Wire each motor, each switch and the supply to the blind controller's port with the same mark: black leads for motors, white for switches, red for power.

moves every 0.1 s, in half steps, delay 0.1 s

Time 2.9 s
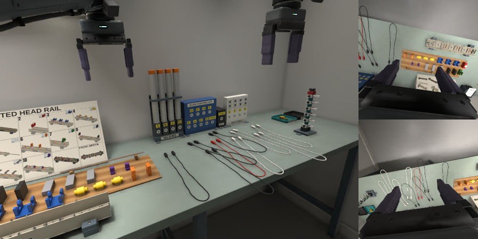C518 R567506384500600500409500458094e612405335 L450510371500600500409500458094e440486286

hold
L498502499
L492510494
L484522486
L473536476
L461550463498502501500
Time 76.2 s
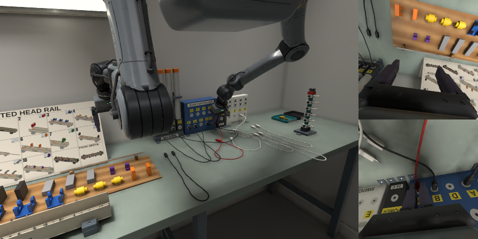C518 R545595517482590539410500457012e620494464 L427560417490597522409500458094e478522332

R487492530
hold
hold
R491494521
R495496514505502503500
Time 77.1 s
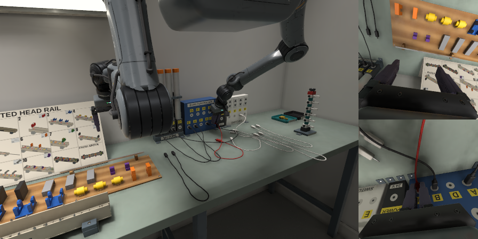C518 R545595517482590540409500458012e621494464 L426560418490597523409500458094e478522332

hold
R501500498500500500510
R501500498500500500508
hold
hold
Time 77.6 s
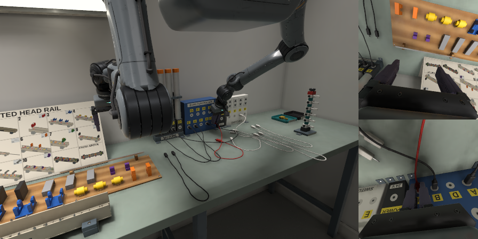C518 R545595517482590540409500458012e621494464 L426560418490597523409500458094e478522332

hold
hold
R500498500
R503486495
R502474485e516482504
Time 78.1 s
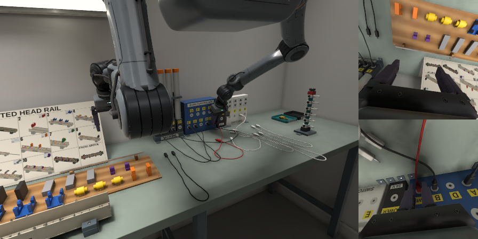C518 R545594516482590539409500458020e622493464 L427560418490597523409500458094e478522332

R488472464
R466476443
R445490425
R431502419
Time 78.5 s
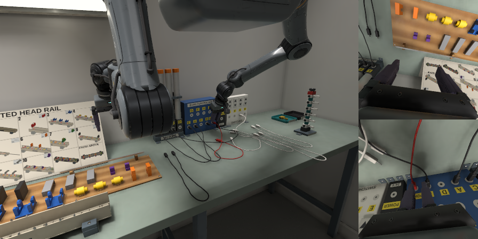C518 R540589507482590540409500458020e623494463 L427560418490597523409500458094e478522332

R428508415
R428508413e458538490
R430508415e452536492
R429506417500502500500e450538490
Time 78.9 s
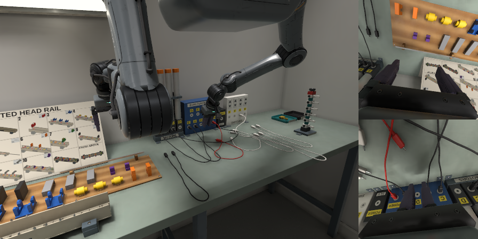C518 R525590488482590539409500458020e614502460 L427560418490597523409500458094e478522332

R430508415e444538490
R430508415e438534491 L500500500
R431508417
R429506417
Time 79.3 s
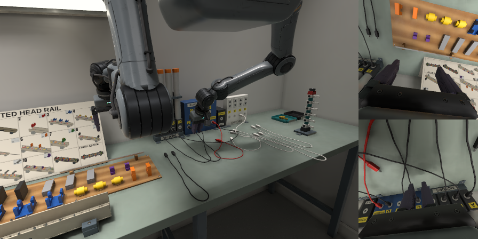C518 R509592469482590540409500459020e600510458 L427560418490597523409500458094e478522332

R428506415
R430508415
R434506422
R443504432
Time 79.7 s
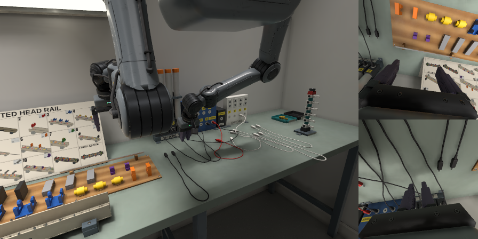C518 R493594450482590540409500459020e583516454 L427560418490597523409500458094e478522332

R458504449
R472504466
R488502485
hold
